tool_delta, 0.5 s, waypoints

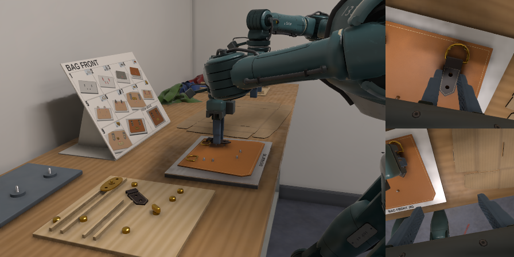R 195 204 1104, 0 100 0, 30 0 95, 92. L 74 327 1015, -1 100 -1, 31 1 95, 27. Base. Camera 371, 0 28 96, 100 1 0

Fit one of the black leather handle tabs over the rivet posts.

R500500500 L501501511500500501487 B500500500
